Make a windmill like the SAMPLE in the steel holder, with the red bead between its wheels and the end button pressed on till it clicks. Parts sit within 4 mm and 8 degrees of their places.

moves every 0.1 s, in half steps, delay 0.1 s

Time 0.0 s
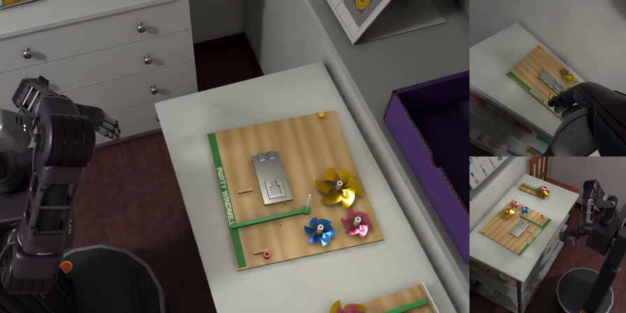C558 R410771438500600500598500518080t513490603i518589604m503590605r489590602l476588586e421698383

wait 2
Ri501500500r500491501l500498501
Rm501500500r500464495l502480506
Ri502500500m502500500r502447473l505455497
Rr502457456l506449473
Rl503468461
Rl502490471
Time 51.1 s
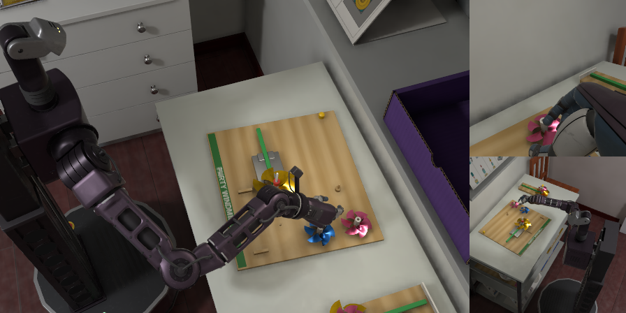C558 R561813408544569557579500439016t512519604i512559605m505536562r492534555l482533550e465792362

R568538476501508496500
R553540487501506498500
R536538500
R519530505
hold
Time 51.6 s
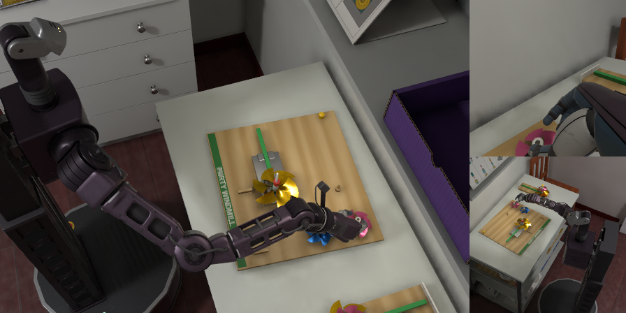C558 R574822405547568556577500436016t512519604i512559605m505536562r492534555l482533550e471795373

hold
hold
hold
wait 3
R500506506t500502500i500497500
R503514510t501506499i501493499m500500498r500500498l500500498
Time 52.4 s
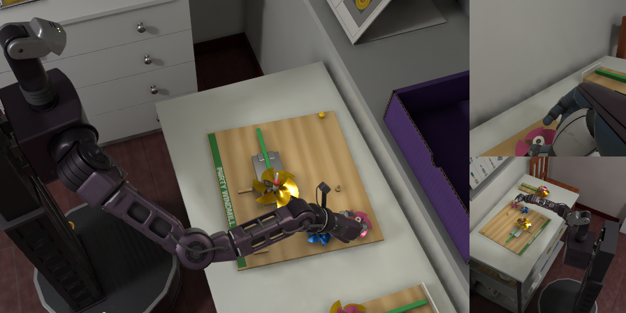C558 R574823405547568556577500436015t512520604i512559605m505536562r492534555l482533550e471796374

R503518510t500502500i500497500m500501500r499500500l500499500e505502510
R502518507t500499500i500501500m500500501r500500501l500500501
R499516502l500500501
R497512501
hold
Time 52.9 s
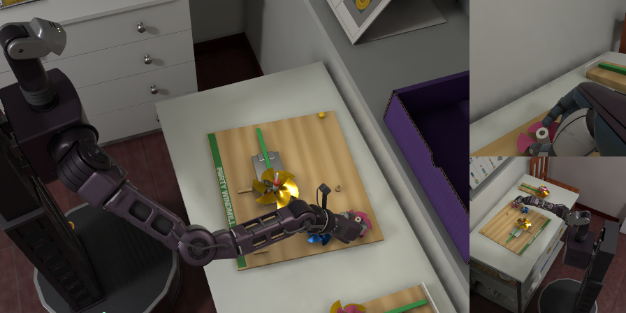C558 R575828406547568556577500436014t513521604i513557605m505536563r492534556l482533550e472797376

R497500501
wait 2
Rt500504500i500495500
hold
Rt500504500i500495500
Rt500503500i500495500
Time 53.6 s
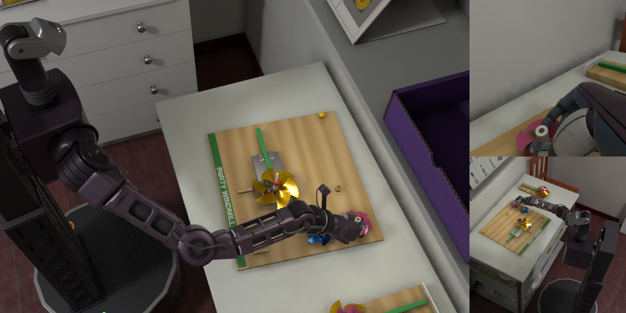C558 R575828406547568556577500436010t513523604i513554605m505536563r492534556l482533550e471797376

Rt500503500i500495500
Rt500503501i500499500
Rt500503500
hold
Rt500503499i501492498m500500499r500500499
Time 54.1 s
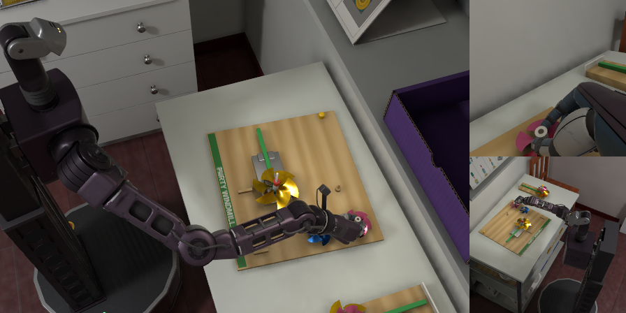C558 R575828406547568556577500436005t513527605i513552606m505537563r492534556l482533550e471797376

Rt500506498i502488497m500500497r500500497l500500498
R499490502l501500498
R497476501t501507498m500500497l501500498
R495458502i501491497m500500497r500500498l501500498
R490444505r500500498l500500498
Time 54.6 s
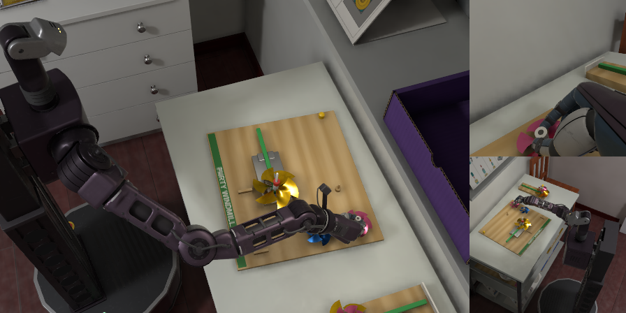C558 R575826406547568556577500436004t512527604i513550606m505537560r492534553l483533548e472796376

R472440513500494500500m500500497r500500498l500500498
R447442523500486500500
R427448531500478500500i501493498m500500497r500501498l500501498
R416452538500476500500e470470436
R411456540502474501500
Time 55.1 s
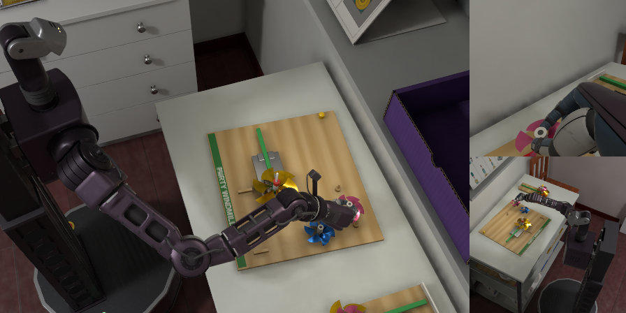C558 R566812411543568559582499442004t513526605i513549606m505537556r492534550l482533545e468792366

R410458542502474501500
R410460542502474501500r499501499l500501499
R410462542499476502500
R410470542499480502500
R410480542
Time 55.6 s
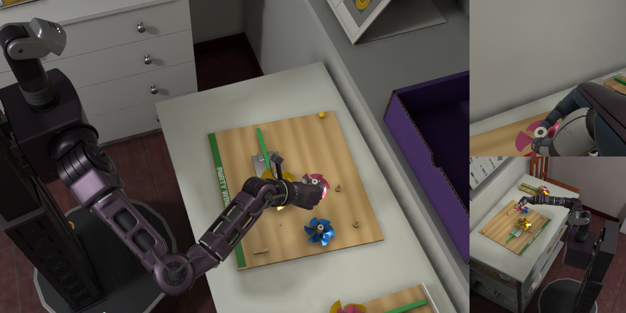C558 R543802421529568567592499461004t513527604i513550606m505537554r491535549l482535544e461783353

R418490539502494501500
R431498533
R451508525
R471516515499498502500
R486516510
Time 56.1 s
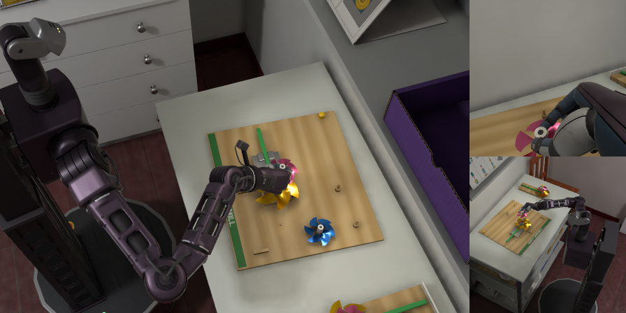C558 R523800430525568569594500466004t513527604i513550606m505537554r491535548l482535544e458781349

R494510504
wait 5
R499500502
hold
hold
R499502502
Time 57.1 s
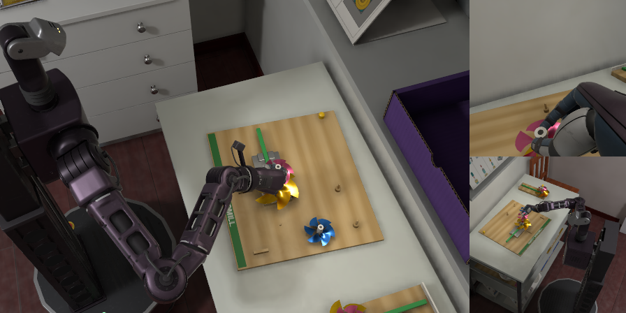C558 R522802431525568569594500466004t513527604i513550606m505537554r491535548l482535544e457781349

R499506504
R499506504498500499500
R499506502
R499506502
R499510502
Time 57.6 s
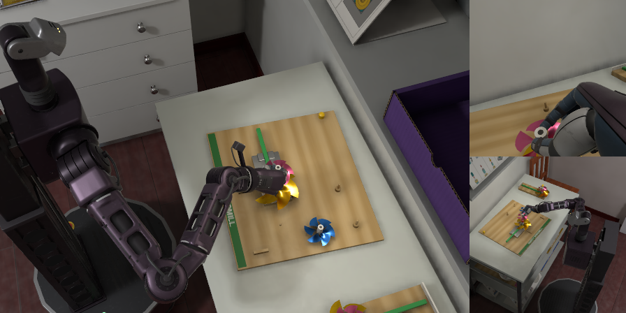C558 R522803431525568569594500466004t513527604i513550606m505537554r491535548l482535544e457782349

R499512502
R497516501
R497520501
R499526502e496504499
R500528500
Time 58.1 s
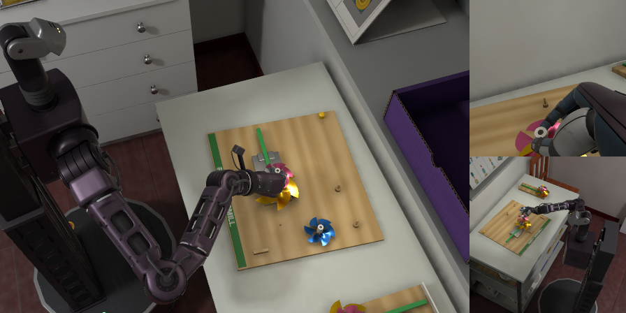C558 R522808431525568569594500466004t513527604i513550606m505537554r491535548l482535544e457784349

R499526502
R497522501
R499516502
hold
hold
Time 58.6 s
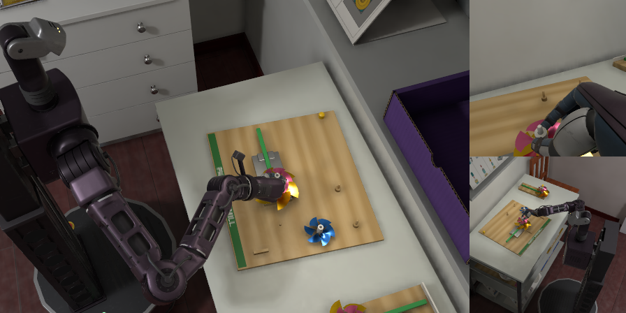C558 R522813431525568569594500466004t513527604i513550606m505537554r491535548l482535544e456786350

hold
Rt501506498i501494498
Rt500502499i500498499
Rt500499500i500501500
Rt500497500i500503500
Rt500495500i499505500
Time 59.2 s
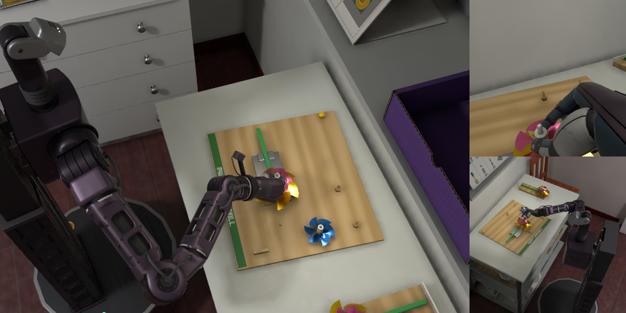C558 R522813431525568569594500466006t513525604i513551606m505537554r491535548l482535544e456786350

Rt500491500i499510500m500501503r500500502l500500502
Rt500495500i500508500m500500504l500500503
Rt500498500i500504500m500500503r500499505l500499503
Rm500500502l500499502
Rm500500502r500499504l501498503
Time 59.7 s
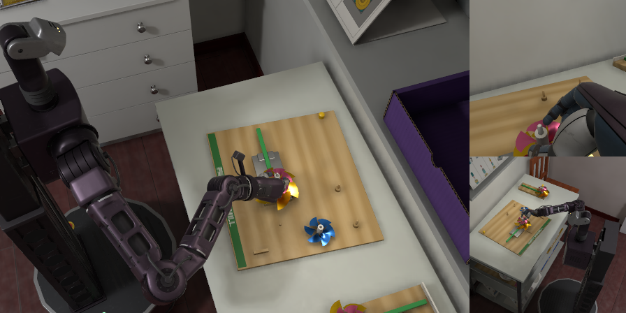C558 R522813431525568569594500466017t513518604i513560606m505537558r491535551l482535546e456786350

Rr500500502
R497488497m500500502r500500502l501499502
R496474492m500500502
R499458496l500500501
R507450509m500500502
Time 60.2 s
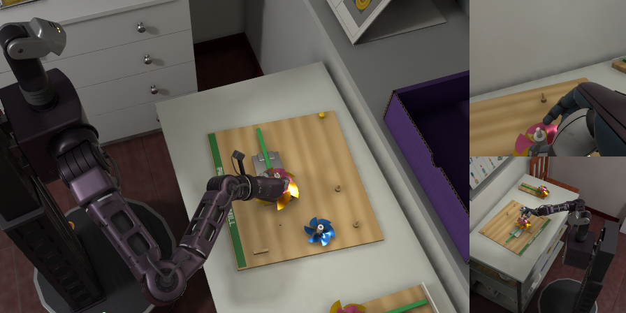C558 R522810430525568569594500466017t513519604i513560606m505537561r491534556l482532550e456783349

R524468539
R541496570
R550516590
R551522599
R551524599e544544607
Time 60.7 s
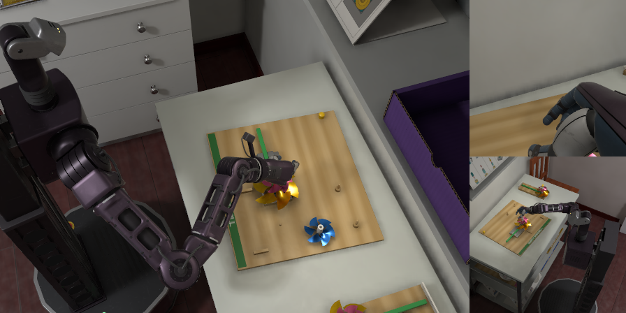C558 R531807444524569569594500467017t513519604i513560606m505537562r491534556l482533550e467797368

R550524597
R552524597
R551524595
R551522595
R551524595
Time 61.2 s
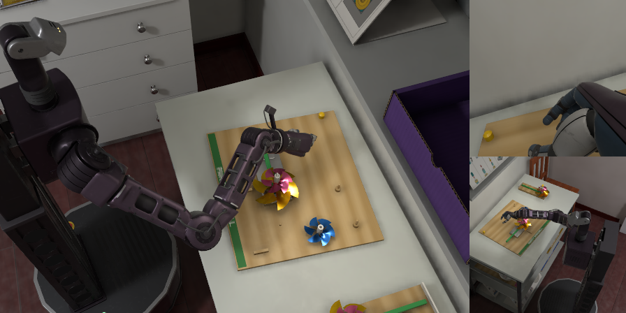C558 R543812467524569569594500467017t513519604i513560606m505537562r491534556l482533550e474802390

R551528595
R547534589e511478606
R537542573
R530550558
R519550537
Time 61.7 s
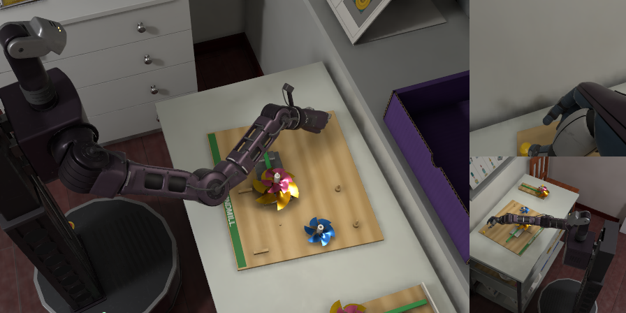C558 R556820490524569569594500467017t513519604i513560606m505537562r491534556l482533550e477798418

R508542520
R502526507
hold
hold
hold
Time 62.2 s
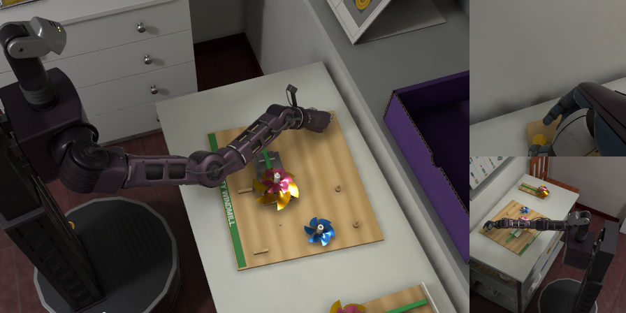C558 R559829495524568569594500467017t513519604i513560606m505537562r491534556l482533550e476797428

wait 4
R499504504
R499512508502502501500
R499516508
R498516506
R499514502
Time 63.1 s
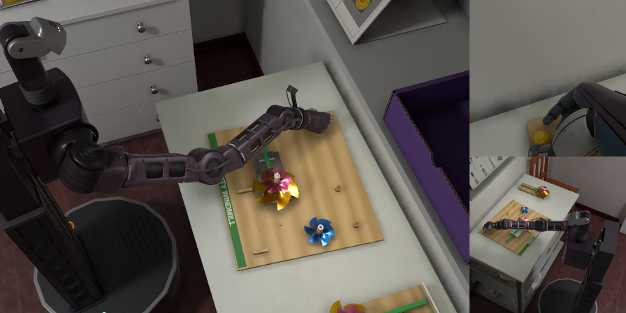C558 R559831496525568569594501466017t513519604i513560606m505537562r491534556l482533550e475796430

R497512501
R497506501
hold
hold
hold
